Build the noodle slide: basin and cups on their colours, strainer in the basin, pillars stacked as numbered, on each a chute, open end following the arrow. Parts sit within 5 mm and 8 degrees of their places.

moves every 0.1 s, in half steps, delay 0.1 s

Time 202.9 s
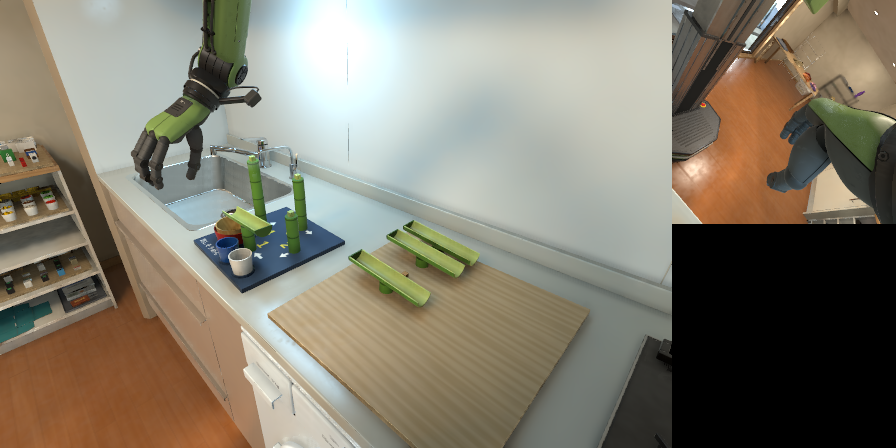C529 R425557401472596500451486414055t515512624i521581625m504582625r488581622e470460384

B469499523
B480499514
R498502504 B491499506
hold
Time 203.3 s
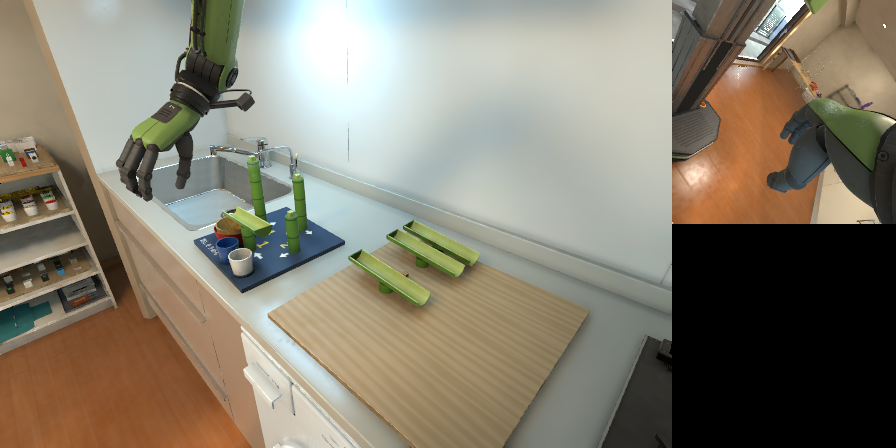C529 R426557391473596498457486411055t515512624i521581625m504582625r488581622e471460377

hold
R498502502
hold
hold
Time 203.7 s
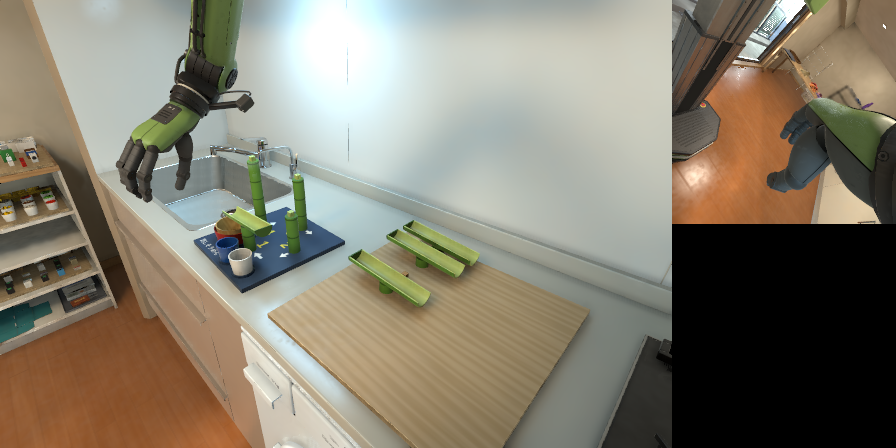C529 R425557392473596497457485411055t515512624i521581625m504582625r488581622e471460377

hold
hold
hold
R517510506494514497500t500503500i500498500m500499500r500499500 B500500500
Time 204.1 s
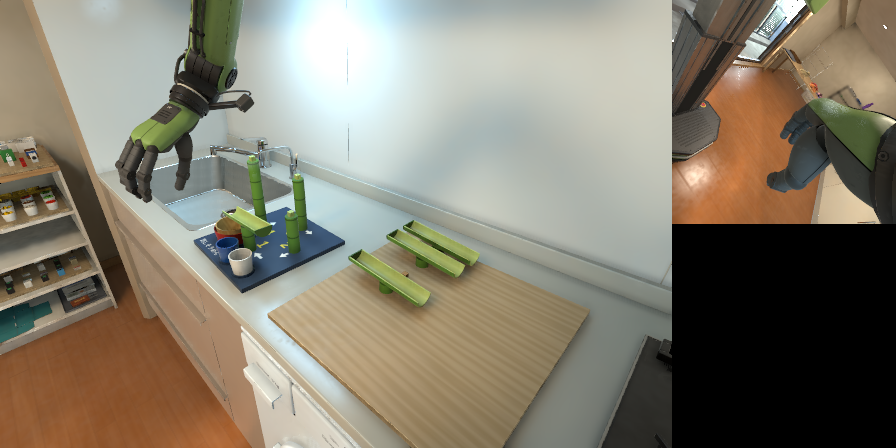C529 R425557391473596497458485411055t515512624i521581625m504582625r488581622e471460377

R537518509489530494500t500508500i500496500m500498500
R551524511487538492500t500503500i500498500m500499500
R551524513487536492500t500499500m500499500
R551526513487536490500i500501500
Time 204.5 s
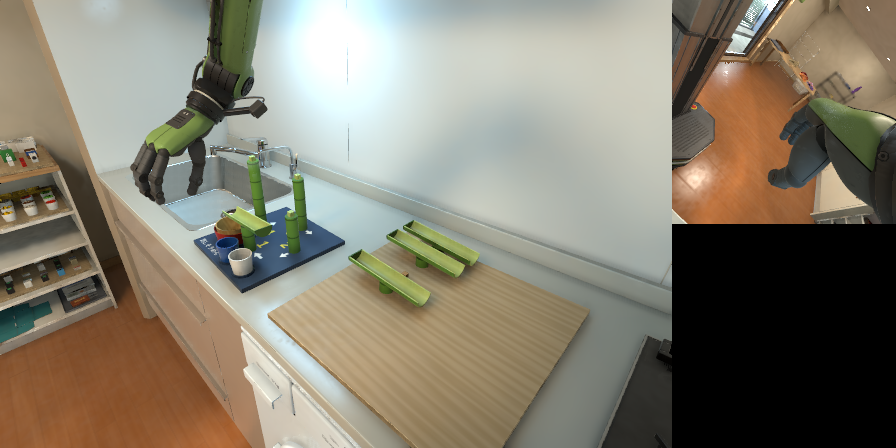C529 R431560393475597496443482420048t515517624i521579625m504580625r488581622e477464376

R547526512487538490500
R547524512487538490500
R547522512487536490500
R549524513487536490500
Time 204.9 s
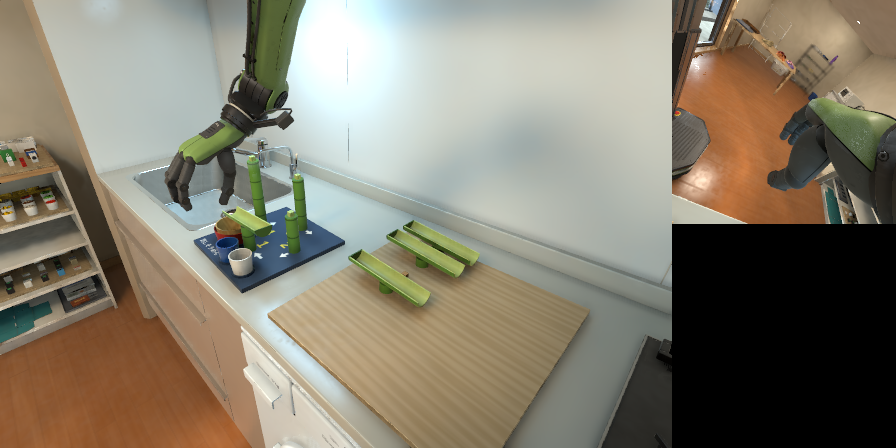C529 R442565396480598493423480440051t515514624i521579625m504580625r488581622e486470373

R549524513489536490500
R547524512489536490500
R547524512487538490500
R547524510487538490500
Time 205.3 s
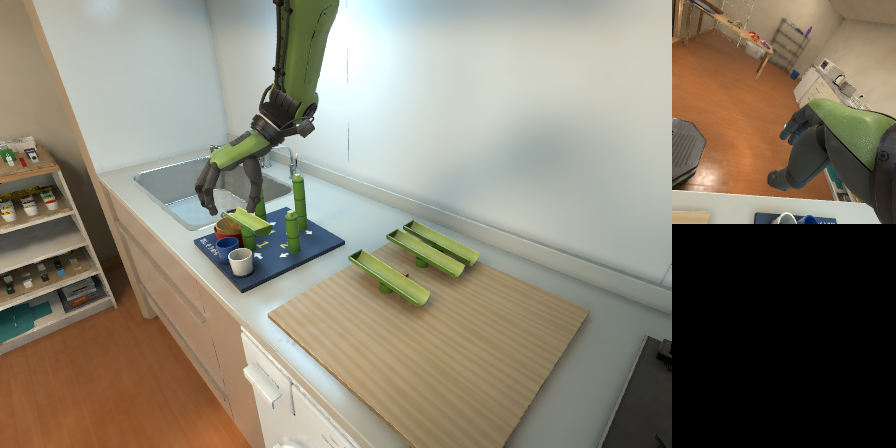C529 R452570398484598489409481464051t515514624i521579625m504580625r488581622e493475369

R547524510489536490500
R547524510489536490500
R545522510489538490500
R545522512489538490500
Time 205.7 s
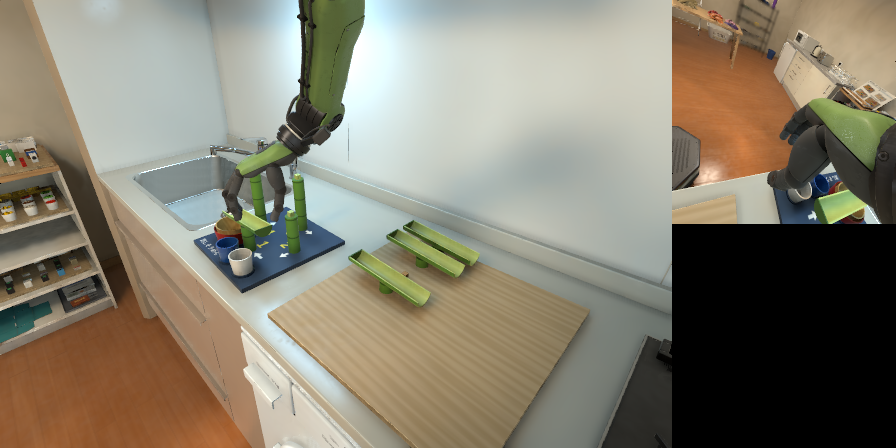C529 R462575400487598484401486491051t515514624i521579625m504580625r488581622e499480365

R543520510489536490500
R543520510491536493500
R543522510491538493500
R543522510491538493500
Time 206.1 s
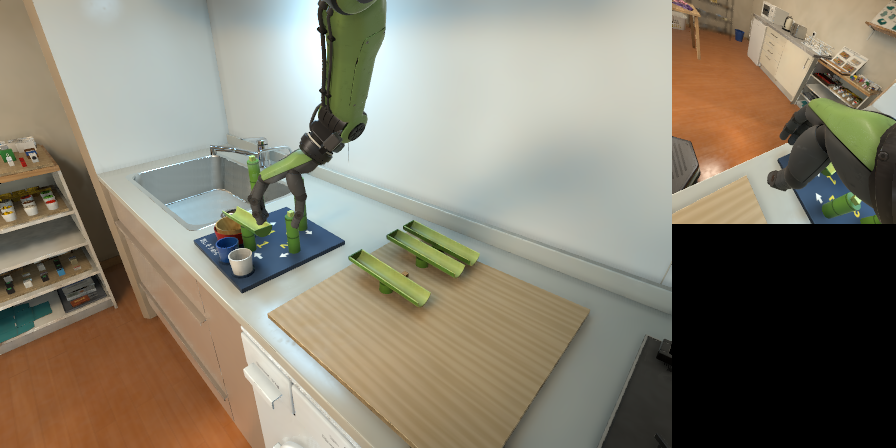C529 R471579402488597479402492518051t515514624i521579625m504580625r488581622e503483362

R541520508489538492500
R541520510491538495500
R541520510491538495500
R539518509491538495500
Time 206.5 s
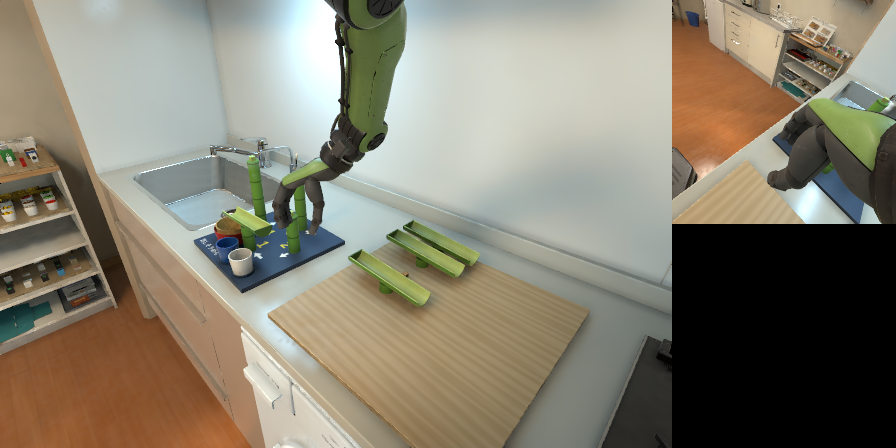C529 R480584404487596476411499545051t515514624i521579625m504580625r488581622e507487358

R539518509491538495500
R539520507491540495500
R537520507493540495500
R537518507493538495500
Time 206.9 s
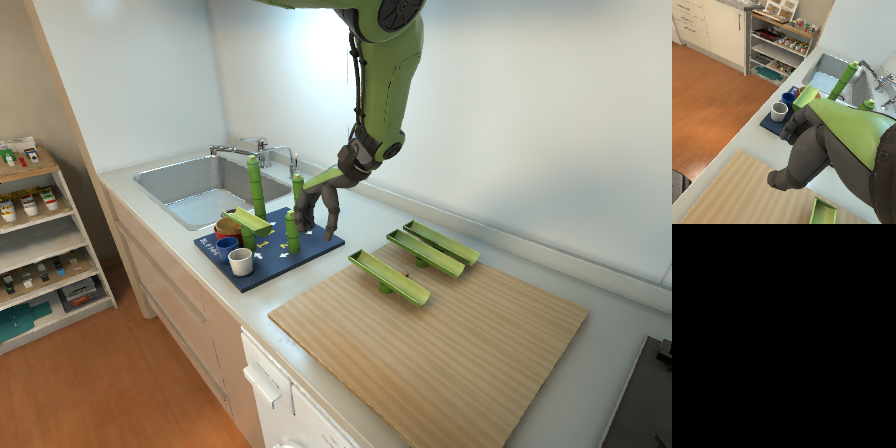C529 R488588405483595474427506568051t515514624i521579625m504580625r488581622e510490355

R537516507492538497500
R537516507492538497500
R537518507494540497500
R535518507494540497500
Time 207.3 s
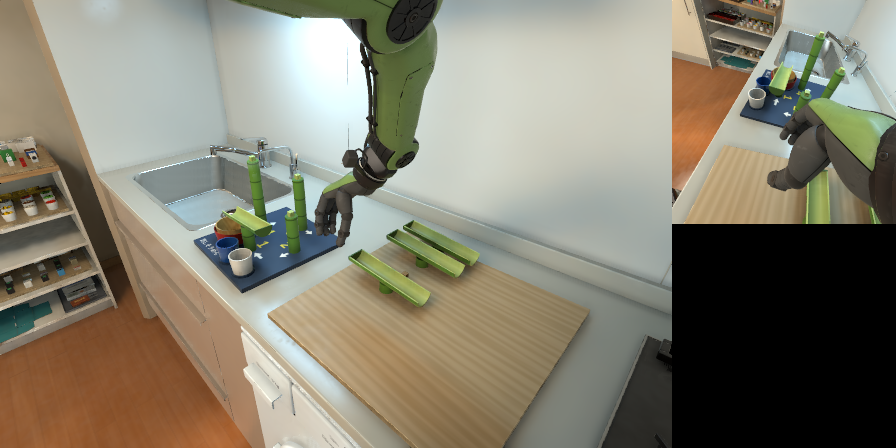C529 R496591407478594474448512585051t515514624i521579625m504580625r488581622e512492352

R536518505494540497500
R536516505494538497500
R534516505496538497500
R534516505498540498500
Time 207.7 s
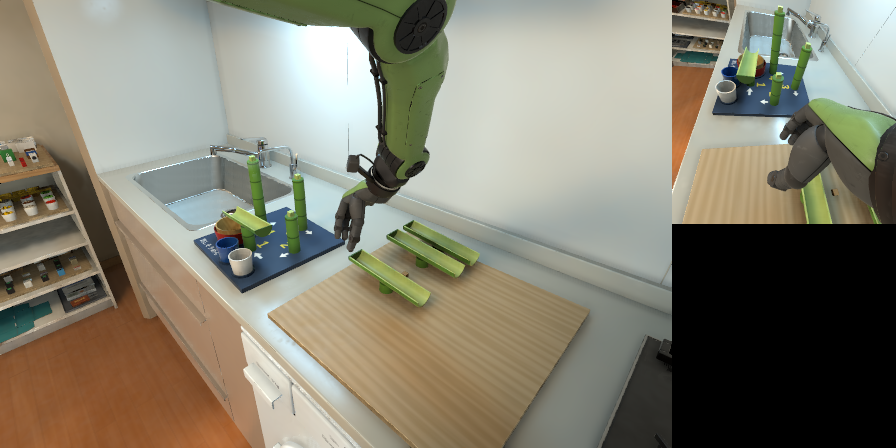C529 R503595408472593477474516595051t515514624i521579625m504580625r488581622e514494349

R534516505498540500500
R534516505498540500500
R534516503500540500500
R534516503502540500500
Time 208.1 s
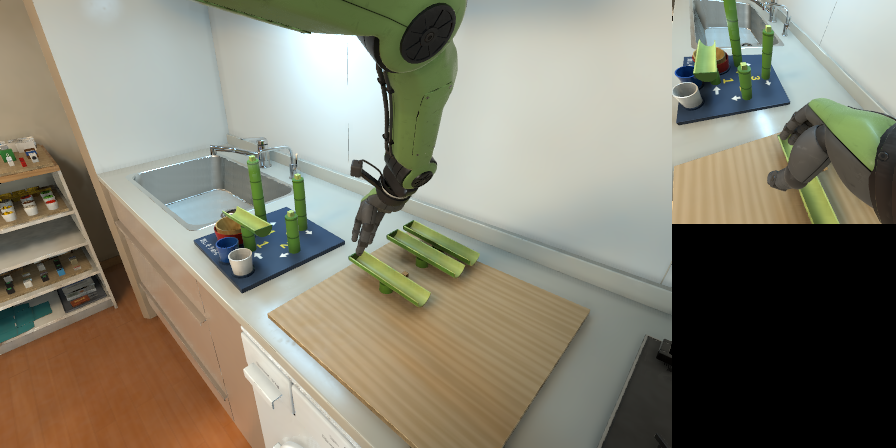C529 R510598410467593484502518598051t515514624i521579625m504580625r488581622e515496346

R534516503504540501500
R532516502504540501500
R530516500506540499500
R530518500508540499500
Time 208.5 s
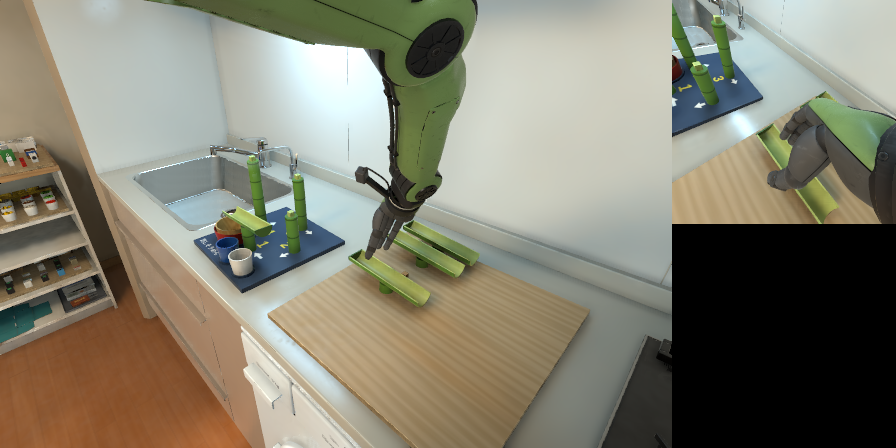C529 R517601411463593496530516594051t515514624i521579625m504580625r488581622e517499343

R529520498508538501500
R525524497510538501500
R521526497510538501500
R511530495510538503500
